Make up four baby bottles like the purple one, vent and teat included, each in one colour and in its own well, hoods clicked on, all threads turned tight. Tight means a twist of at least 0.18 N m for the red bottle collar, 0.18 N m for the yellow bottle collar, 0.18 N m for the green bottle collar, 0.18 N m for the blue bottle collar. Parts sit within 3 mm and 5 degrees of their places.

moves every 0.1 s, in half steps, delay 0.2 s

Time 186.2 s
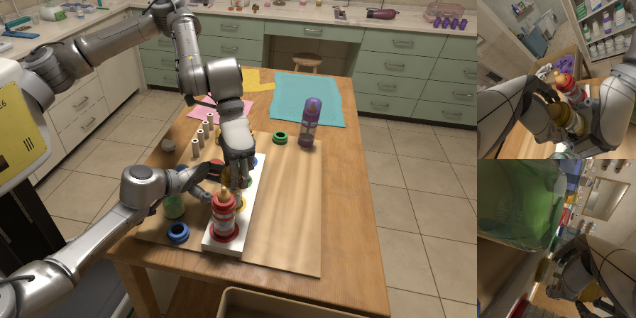C540 R498642386590539480522500597047t513518634i525581635m506581635r489581631e409611295 L499623386499600501450499587058t513486634i526412636m507412635r489456571e451556487

Rt496524495 L496498498499396498500
Rt496524495 L497498497500390497500e515484429
Rt496523495 L497496497500390497500
Rt496524495 L496496495500388497500e511478393
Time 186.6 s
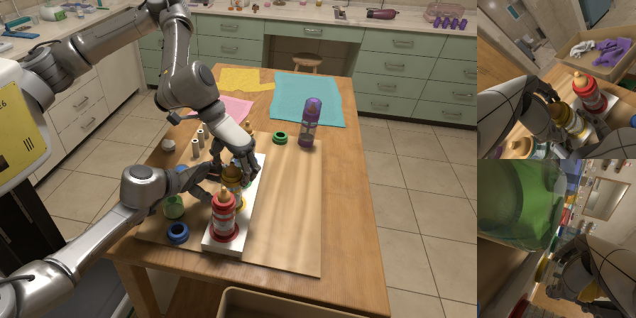C540 R498642386590539479522500597047t513518634i525580635m506581635r489581631e409611295 L499623386499600500405499530058t513486634i526412636m507412635r489456571e452551478

Rt496523495 L497498497502388499500
Rt496524495 L499496498504388499500e505490380
Rt496523495 L496496498504388499500
Rt496523495 L496498498503388500500
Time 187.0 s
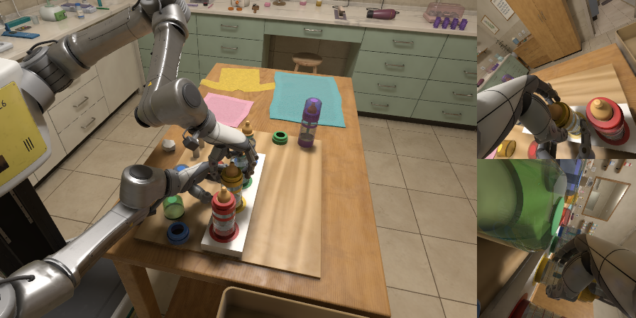C540 R498642386590539479522500597047t513518634i525581635m506581635r489581631e409611295 L499623386499600499413499451058t513486634i526412636m507412635r489456571e453547457

Rt496523495 L496498498503392500500e490506390
Rt496523495 L496498498503426500500e485496415
Rt496523495 L495494497503470497500
Rt496523495 L496496501502494499500
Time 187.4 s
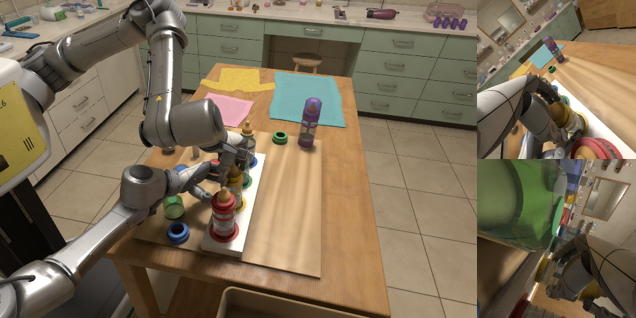C540 R498642386590539480522500597047t513518634i525581635m506581635r489581631e409611295 L499623385500600500468500405058t513486634i526412636m507412635r489456571e452547438

Rt496523495
Rt496523495
Rt496523495
Rt496523495 L498498501
Rt496523495r501496499
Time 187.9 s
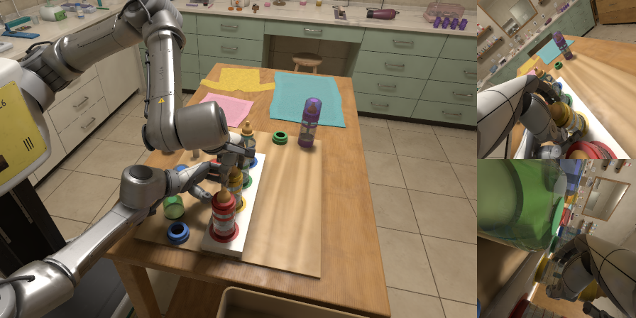C540 R498642386590539480522500597047t513518634i525581635m506581635r489581631e409611295 L499623385500600500469500405058t513486634i526412636m507412635r489456571e451547436

Rt496523495 L498500501
Rt496523495
Rt496523495
Rt496523495
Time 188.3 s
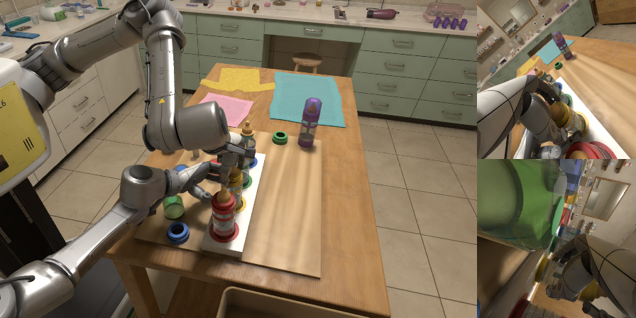C540 R498642386590539480522500597047t513518634i525581635m506581635r490581631e409611295 L499623385500600500469500405058t513486634i526412636m507412635r489456571e452547437

Rt497532492i499482496m500491498r500495499 Lt500497500i500503500m500503500
Rt499541487i498477494m499488497r500494499 Lt501495500i500505500m500505500
Rt499542487 L498498501500502500500
Rt500543486i498475493m499486496 Lt501496500i500505500m500505500
Rt500542486r500493499 Lt500501500i500506500m500501500
Rt500542486 L497498500500502500500i500502500
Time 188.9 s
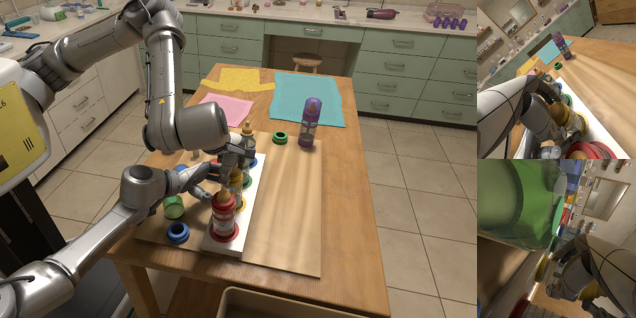C540 R498642386590539480522500597046t513519634i525581635m506581635r490581631e409611295 L499623385500600500468500405050t513483634i526417636m507417635r489456571e452547437

Rt500543486 L497498500500516500500t501487499i499506499m500506499r500500499
Rt500543486 L497498500500552500500t503470493i498513497m500513496r500500497
Rt500542486 L497498500500582500500t504457486i498522494m499520493e502488561
Rt500542486 L498498501500594500500t504459486m499520493r500500497
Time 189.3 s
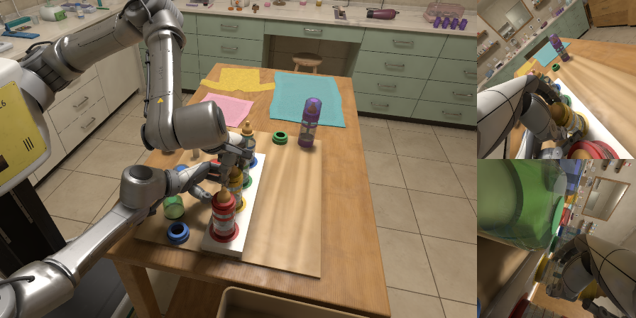C540 R498642386590539480522500597046t513519634i526580635m506581635r490581631e409611295 L499623385500600500445500417047t513481634i526419636m507418635r489456569e452546441

Rt500543486 L498498501499596498500t504458486i497524494m499522493r500500497e502494585
Rt500543486 L498498501497596500500t504459486r500500497
Rt500543486 L496498501500588500500t504458486m500521493r500500497
Rt500543486m500486497 L497498500499568498500t504458486r500499497
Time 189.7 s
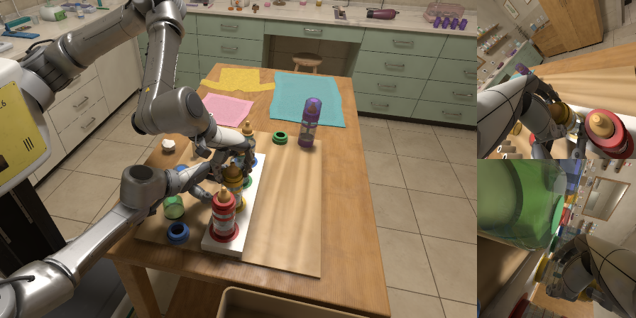C540 R498642386590539480522500597046t513519634i526580635m506581635r490581631e409611295 L499623385500600500407500464046t513481634i526419635m506419635r489456566e452544458

Rt500543486 L497498500497552500500t504458486r500499497e499512551
Rt500543486 L497498500498546501500t504458486i498523494r500499497
Rt500543486 L499498498500544500500t504458486
Rt500543486 L500498500499544498500t503458486r500499498
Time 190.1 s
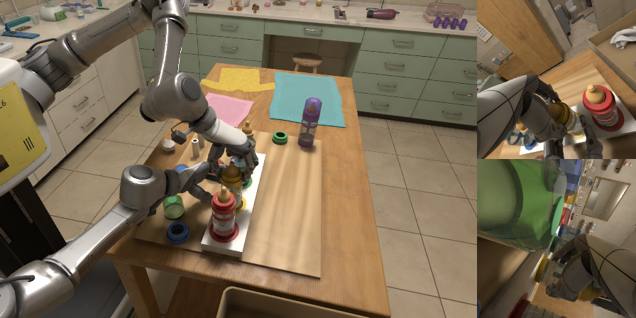C540 R498642386590539480522500597046t513519634i526580635m506581636r490581631e409611295 L499623385500600501400500507046t513481634i526419635m507419635r489455562e451546471

Rt500543486 L498498501497544500500t503458486
R497498500t500543486 L497498500498544501500t503458486r500498499e496510530
Rt500543486 L499498498500544500500t503458486
Rt500543485i497476493 L499498498500544500500t503458486
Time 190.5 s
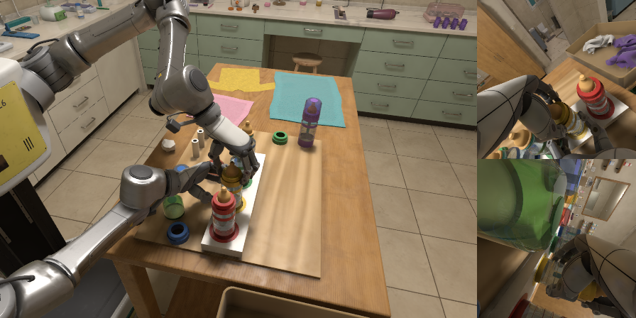C540 R498642386590539479522500597046t513518634i526580635m506581636r490581631e409611295 L499623386500600500408500539046t513481634i526419635m507419635r489454560e451548479

Rt500543486 L497498500499544498500t503458486
Rt500543486 L497498500499542498500t503458486
Rt500543486 L497498500500542500500t503458486e498500507
Rt500543486m500486496 L499498498498544501500t503458486
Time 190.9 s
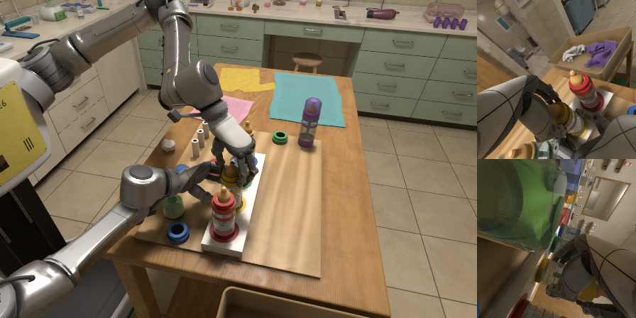C540 R498642386590539479523500597046t513519634i526580635m506581636r490581631e409611295 L499623386501600500425500566046t513481634i526419635m507419635r489453560e450550484

Rt500543486 L499498498500546500500t503458486
Rt500543486 L497498500499546498500t503458486
Rt500543486 L496498498499544498500t503458486
Rt500543486 L497498500500544500500t503458486
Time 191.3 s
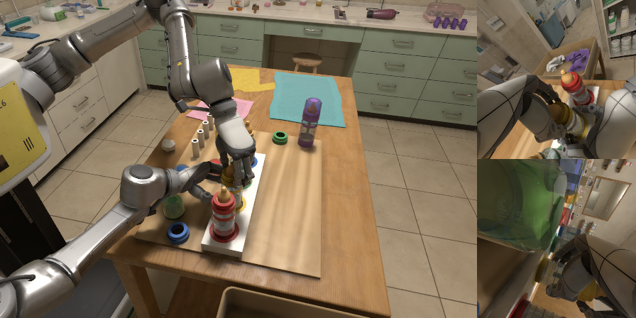C540 R498642386590539479523500597046t513519634i525580635m506581636r490581632e409611295 L499623386500600500454500589046t513481634i526419635m507419635r489453560e449550485

Rt500543486 L496498498500546500500t503458486
Rt500543486 L496498498500548500500t503458486
Rt500542486 L496498498500544500500t503458486
R497498500500500500500t500542486i498475493 L496498498500486500500t503458486
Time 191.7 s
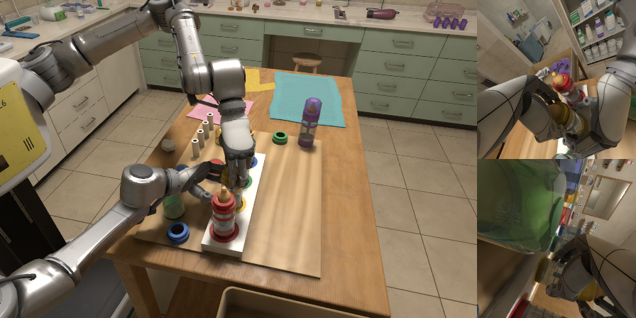C540 R498642386589539478524500597046t513519634i525581635m506581636r490581632e409611295 L499623386500600500483500599046t513481634i525419635m506420635r489453560e452556485

Rt500542486i498474493 Lt502458486
Rt500542486 Lt502458486
Rt500543486i497475493 Lt502458485
Rt500543486r499493498 L499498498500500500500t502458485
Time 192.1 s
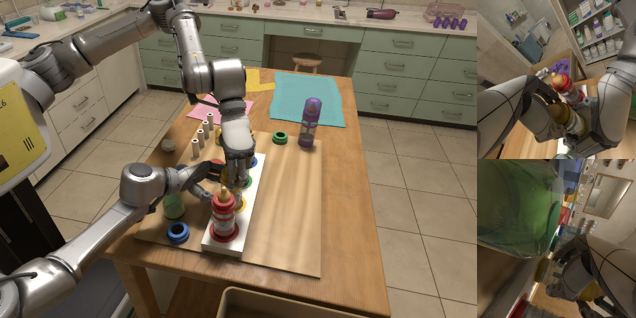C540 R498641386589539478524500597046t513519634i526580635m507581636r490581631e409611295 L499623386500600500473500596045t513481634i526419635m507420635r489453560e451555485

Rt500543486 L496498498500504500500t502458485
Rt500543486 L496498498500512500500t502458486
Rt500543486 L497498500500518500500t502458486
R499498498t500543486r500494499 L497498500500522500500t502458486
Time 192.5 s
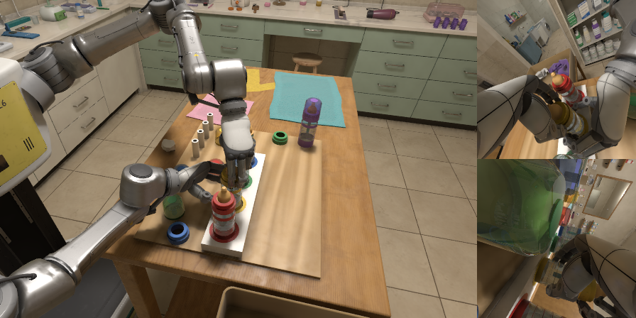C540 R498642386589539478524500597046t513519634i525580635m506581636r489581631e409611295 L499623385500600500477500597045t513481634i526419635m507420635r489453560e452556485

Rt500543486 L496498498499518498500t502458486
Rt500542486 L496498498500510500500t502458486
Rt500542486 Lt502458486
Rt500542486 L496498498500504500500t502458486
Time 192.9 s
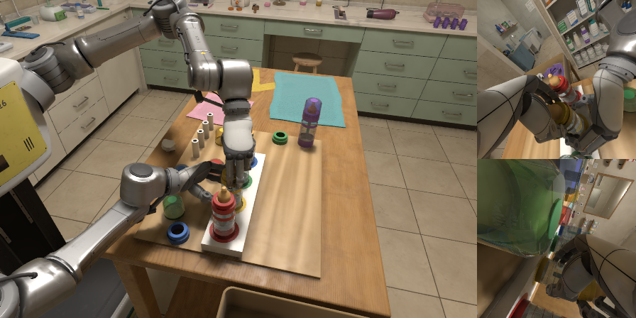C540 R498642386589539477525500597046t513519634i525581635m506581636r489581631e409611296 L499623386500600500487500599045t513481634i526419635m506420635r489453560e453559485

Rt500542486 Lt502458486
Rt500542486 Lt502458486
Rt500542486 Lt501458486
Rt500542486 Lt501458486
Rt500542486 L495498497t501458486
Rt500542486m500485495 Lt501458486
Rt500542486 Lt501458486m500519493
Rt500542486 Lt501458486
Rt500542486 Lt501458486
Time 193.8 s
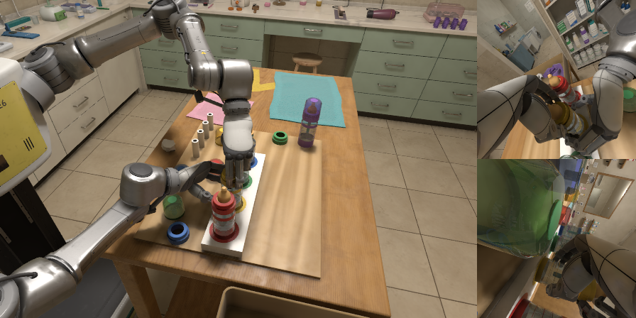C540 R498642386589539477525500597046t513519634i525581636m506581636r489581631e409611296 L499623385500600500487500599045t513481634i526419635m506420635r489453560e453559485

Rt499534491i499479495m500488497r500494499 Lt500465490i498519496m500516495
Rt499513498i500492499m500495499r500498500 Lt499486498i499507499m500506499
R497498500502496499500t500499500i500501500m500501500r500501500 L496498498500506500500t500501500i500499500m501500500
Lm500499500
Ri500501500m500501500r500501500 L496498498500502500500
R499498498498498501500t500501500i500501500m500501500r500501500 Lt500499500i500499500m500499500
R496496498t500499500i500502500m500503500r500503500 L497496500t500501500i500497500m500497500
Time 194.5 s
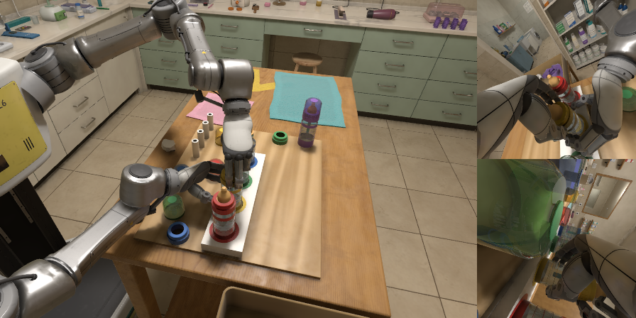C540 R498642386589539478524499597050t513516634i525583636m506583636r489582631e409612295 L499623385500600500489500599050t513484634i525417636m506419635r489453560e453559485

R477488504t499495500i500506500m500506500r500506500 L497480500t499505500i500493500m501493500r500501503e499490493
R455480512t499492499i500509499m500508499r500509500 L498458501500498500500t499508500i500491500m501489500r500501505
R438470529t499492500i500510500m500509499r500511500 L501428510500492500500t499508500i500490500m501489500r500501506
R434466549500502500500t499492500i500510500m500510499r500511500 L507414523500484500500t499507500i500491500m500490500r500501506
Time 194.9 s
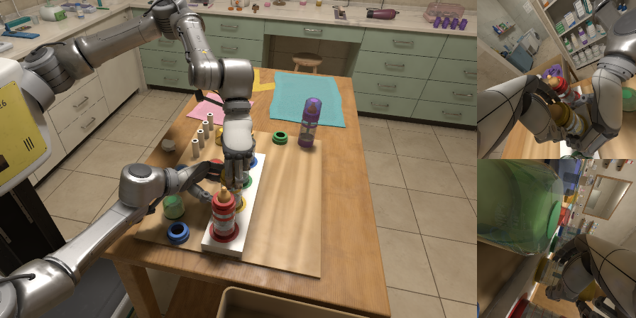C540 R495640387589539478524500597057t513514634i525587636m506587636r489587631e409610294 L499621385500600500489500599057t513486634i525413636m506414635r489454562e452556485

R450472577500506500500t499494500i500507500r500508500 L516428537500474500500i500495500m500495500r500501505
R476482595500508500500r500504500e546494587 L522458547500466500500i500499500m500499500r500502504e477472522
R509494593500508500500i500501500r500501500 L526484552502464499500r500502503
R531504576500506500500 L526494552502462499500
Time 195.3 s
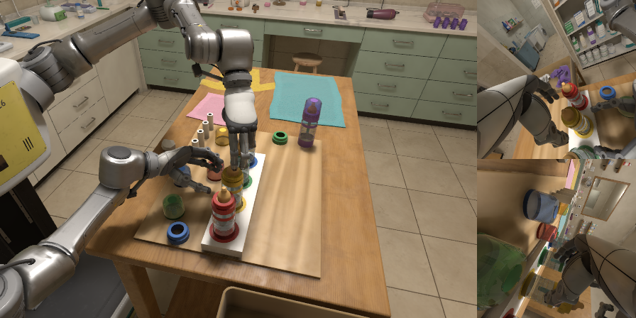C540 R484634402589539475527500596078t511504634i525598635m506598635r489599632e415608305 L502606393500600500471500596076t511495634i525403636m507403635r489455569e447550490

R542512540 L525498550500462500500
R541516504 L525496550500462500500
R526510491 L523498549502462499500
R509502492 L523498549502462499500e485490516
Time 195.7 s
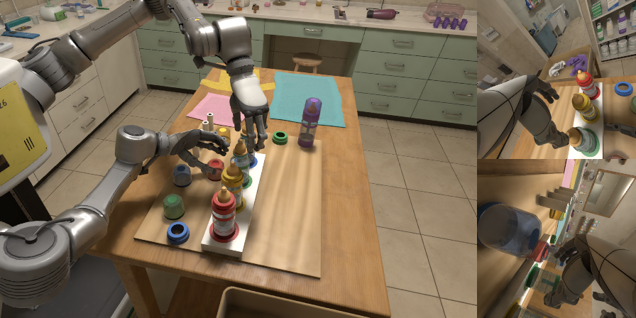C540 R491636412588540472530500595078t511504633i525598636m506598635r489599632e419610318 L508605403499600499448500586075t511495634i525404636m507404635r489457571e443547496

L524496553502462499500e485490516
L523498554502462499500e489496515
L524498553500462500500e492500512
L526498552500462500500e494500511
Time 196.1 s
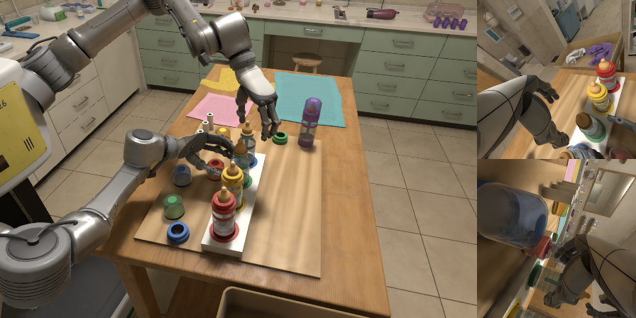C540 R493637412588539473529500596078t511504633i525598636m506598635r489599632e419610317 L514605416500600500424500565075t511495634i525404636m507404635r489457571e439546501

L525498550502462499500e495500507
L523500551502462499500
L524504553502462499500
L526510552502460499500
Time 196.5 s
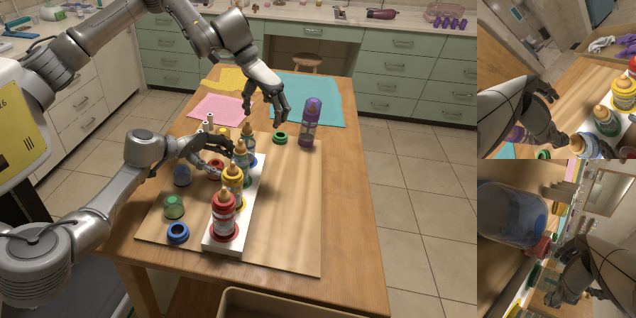C540 R493637412588539473529500596078t511504633i525598636m506598635r489599632e419611317 L520605425500600500410500544075t511495634i525404636m507404635r489457571e437545504

L525514550502462499500
L525516550500462500500
L523518551500462500500e508504493
L524518553502462499500
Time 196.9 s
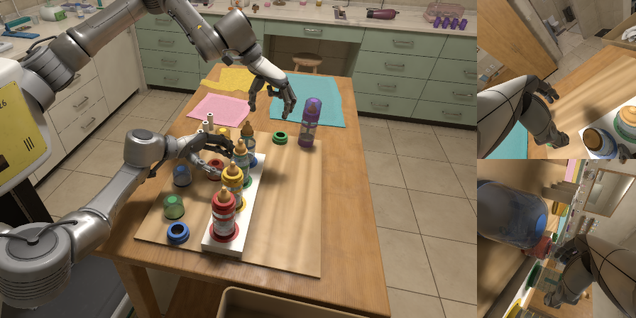C540 R493637411588539473529500596078t511504633i525598636m506598635r489599632e419610317 L527608438500600499401500513075t511495634i525404636m507404635r489457571e437547505

L524516553502462499500
L525516550502462499500
L525516550502462499500
L525516550500462500500
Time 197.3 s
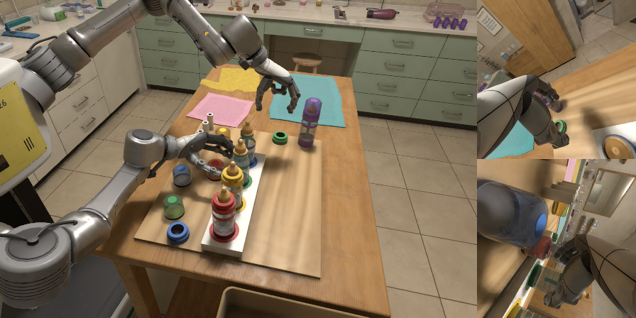C540 R493637411588539473529500596078t511504633i525598636m506598635r489599632e419610317 L533613450500600499401500484075t511495634i525404636m507404635r489457571e438548504

L524516553500462500500e519506479
L523518551502462499500
L518532540502470499500
L513552528503478500500
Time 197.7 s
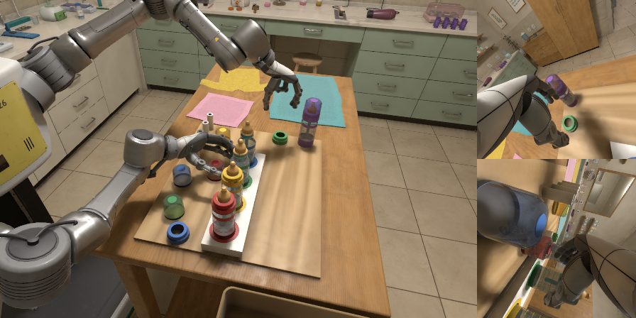C540 R493637412588539473529500596078t511504633i525598636m506598635r489599632e419610317 L538616460500600499408499460075t511495634i525404636m507404635r489457571e441550502

L507578518502486499500
L503594510502492499500e525540486
L499586508500494500500e522536486
L498564504e520528486
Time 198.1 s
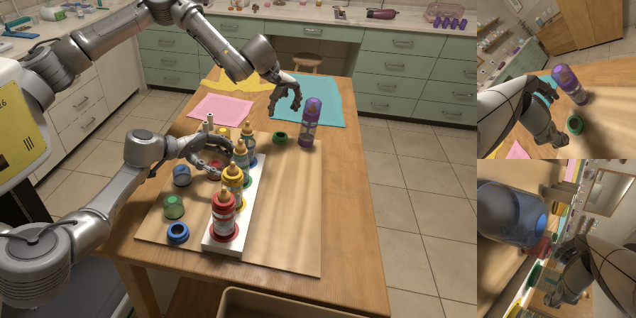C540 R493637411588539473529500596078t511504633i525598636m506598635r489599632e419610317 L541630466500600500415500447075t511495634i525404636m507404635r489457571e445556500

L497534500e513520491
L497510500
hold
L497496500500498500500
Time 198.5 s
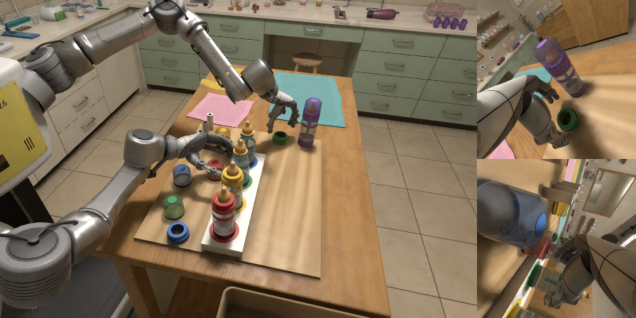C540 R493637411588539473529500596078t511504633i525598636m506598635r489599632e419610317 L541642467500600500416500445075t511495634i525404636m507404635r489457571e447560499

hold
hold
hold
hold
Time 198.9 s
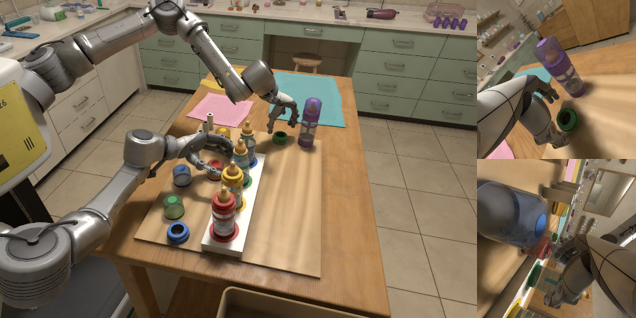C540 R493637411588539473529500596078t511504633i525598636m506598635r489599632e419610317 L541642467499600500417499444075t511495634i525404636m507404635r489457571e447560498

hold
L497494500
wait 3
R513506494499502498500t501505500i500498500m500497500r500497500 L497514500t500497500i500502500m500503500
R529512491t501506500i500496500m500495500r500496500 L497530500t501495500i500504500m500505500
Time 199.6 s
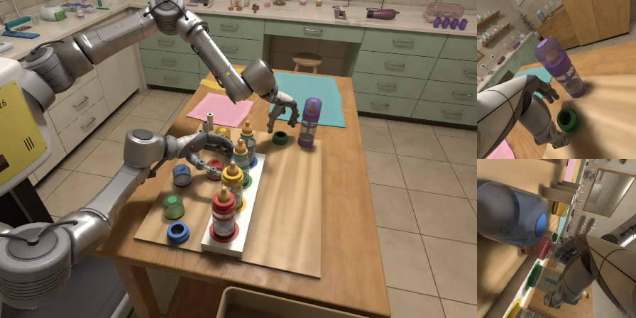C540 R493637411588539473529500596078t511504633i525598636m506598635r489599632e419610317 L541642467499600500417499444075t511495634i525404636m507404635r489457571e447560499

R535516488500502500500t501506500i500496500m500495500r500496500e501506507 L499538498m500505500
R534514487t501506500i500496500m500495500r500495500e501502504 L499534498500502497500t501495500i500504500m500505500
R525508489t501505501i500496500m500495500r500495500 L496526498t501496500i500504500m500505500
R515504493t501505501i500496500m500495500r500495500 L496514498t501496500i500504500m500505500
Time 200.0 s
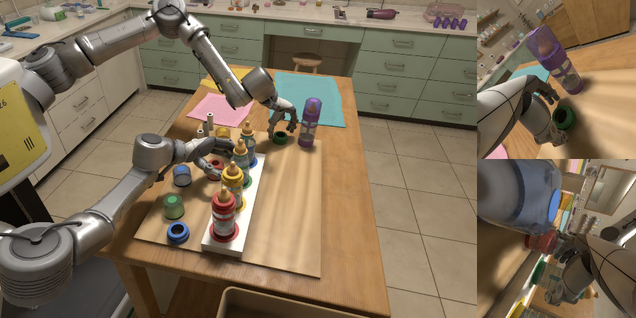C540 R501641409587539471531500595067t512510633i525594636m506593635r489595631e419611318 L542649467500600500417500445066t512490634i525408636m507409635r489457571e449563498

R506500495t501504500i500495500m500495500r500495500 L496506498t501496500i500504500m500505500
R500500497i500495500m500495500r500495500 Lt501496500i500505500m500505500
Rt501503500i500495500m500495500r500495500 Lt501496500i500505500m500505500
R497498500t501503500i500495500m500495500r500495500 Lt501496500i500505500m500505500
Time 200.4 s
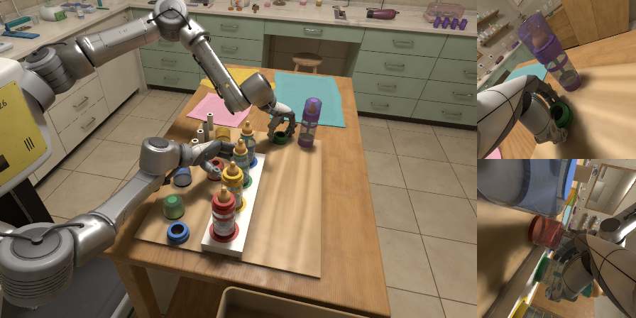C540 R503642408588539472531500595056t513516634i525588636m506587635r489588631e419612318 L541652467500600500416500445055t513485634i525413636m507415635r489457571e449565498

Rt501504500i500495500m500495500r500495500 Lt500501500i500505500m500501500
Rt500499500i500495500m500499500r500495500 Li500505500
Rt500499500i500499500r500495500 Lt500499500i500501500m500501500
Rt501509499i499496499m500498499 L497492497t501489499i500503499m500505499r500500499
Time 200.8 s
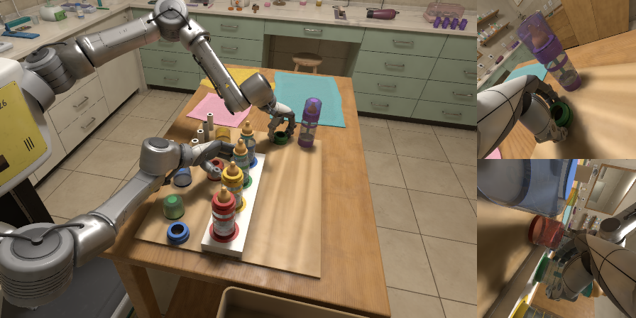C540 R503642408588539472531500595051t513515634i525583636m506583635r489582632e419612318 L541652467500600500416500445052t513486634i525419636m507418636r489457571e449565498

Rt502520497i499492499m500495499 L493472492t502479497i499507498m500509497r500500497
Rt502526495i499488498m500493498r500497499 L487450482500498500500t502475496i499511498m500512497
Rt502524495 L476430466500496500500t502477496r500500497e494462487
Rt502524496i499487498m500492499r500496499 L467420452500496500500t502476496i499512498m500512497r500500497
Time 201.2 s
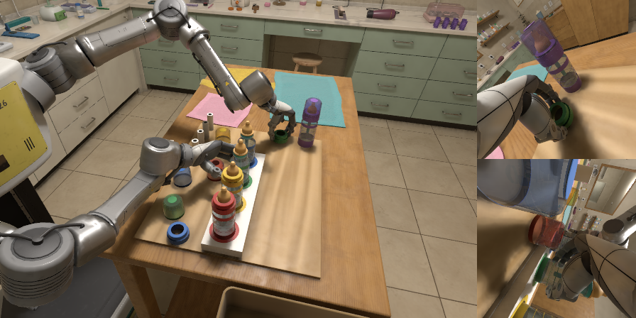C540 R503642408588539472531500595049t513518634i525582635m506582635r489581632e419612318 L541647465501600500417500445048t513483634i526419635m507419635r489457569e448562499

Rt502524496 L462414443501496502500t502476496r500500497
Rt502524496 L460414442501494502500t502476495r500500497
Rt502524495m500492498 L462416440501494502500t502476495r500499497
Rt502524495 L462416440500496500500t502476495r500499497e495458470
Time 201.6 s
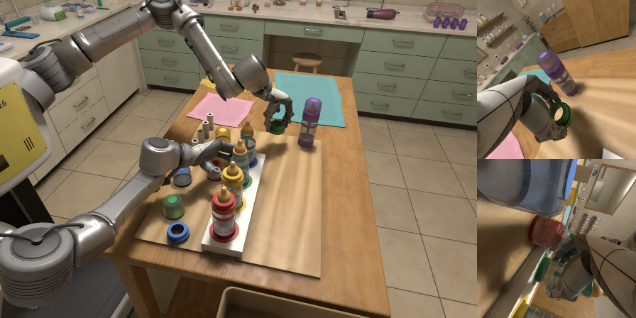C540 R503642408588539472531500595048t513518634i525582635m506582636r489581631e419612318 L533630455501600500419501442048t513482634i526419635m507419635r489457565e446553496

Rt502524495 L460414442501496502500t502476495r500499497e493456467
Rt501524495 L460414442501494502500t502477495e494458463
Rt501524495 L459418437t502477495r500499498e496462461
Rt501524495 L458426433498496501500t502477495e498464457
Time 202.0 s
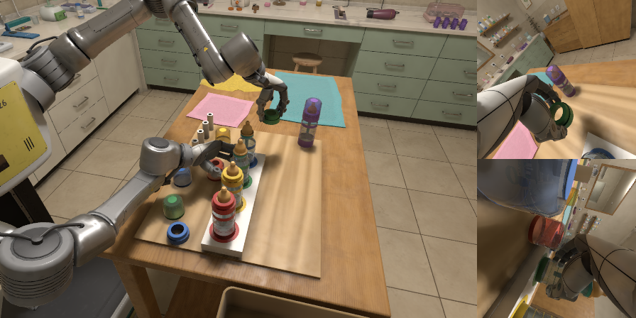C540 R503642408588539472531500595048t513518634i525582635m506582635r489581631e419612318 L526612442501600500421501439047t513482634i526419635m507419635r489456562e443544491

Rt501524495 L452452423498494501500t502476495r500498499
Rt501524495 L445480415501492502500t502476495
Rt501524495 L443494409501492502500t502476495
Rt501524495 L443500409500492500500t502477495e511484430
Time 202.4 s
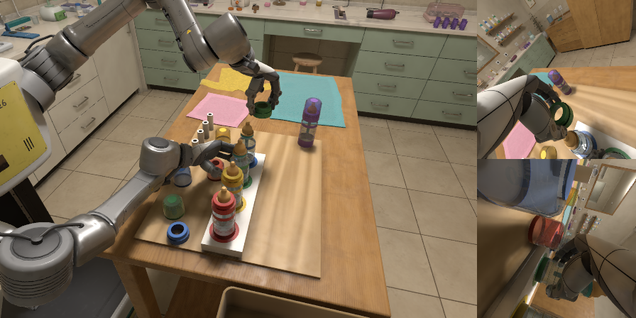C540 R503642408588539472531500595048t513518634i525582635m506582635r489581631e419612318 L515602424501600500424500435047t513482634i526419635m507419635r489454560e443537482

Rt501524495 L447518419500494500500t502477495e511490433
Rt501524495 L454534434501494502500t502477495
Rt501524495 L473544463t502476495
Rt501524495 L491546487t502476496
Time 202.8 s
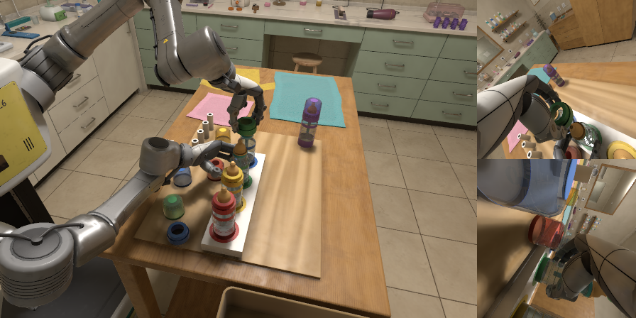C540 R503642408588539472531500595048t513518634i525582635m506582635r489581631e419612319 L505606410501600500427501431047t513482634i526419635m507419635r489453560e445535469

Rt501524495 L497530500t502476496
Rt501524495 Lt502477495
Rt501524495 Lt502476495
Rt501524495 Lt502476495
